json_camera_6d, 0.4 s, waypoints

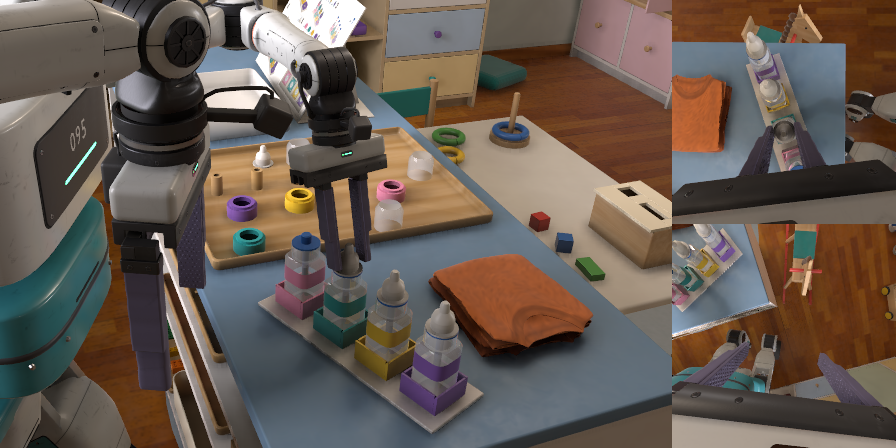R -140 84 690, -5 85 52, -6 52 -85, 128. L 18 46 1118, 11 95 29, -84 24 -48, 38. Base. Camera 760, 5 -85 -52
{"right": {"position": [-0.140, 0.084, 0.690], "rotation": [0.997, 0.073, -0.025, -0.059, 0.517, -0.854], "gripper": 0.128}, "left": {"position": [0.018, 0.046, 1.118], "rotation": [0.527, 0.194, -0.828, -0.843, 0.243, -0.480], "gripper": 0.038}, "base": [0.000, 0.000, 0.000]}

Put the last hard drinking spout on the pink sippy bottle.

{"right": {"position": [-0.140, 0.084, 0.690], "rotation": [0.997, 0.073, -0.025, -0.059, 0.517, -0.854], "gripper": 0.128}, "left": {"position": [0.019, 0.032, 1.110], "rotation": [0.527, 0.194, -0.828, -0.843, 0.243, -0.480], "gripper": 0.044}, "base": [0.000, 0.000, 0.000]}
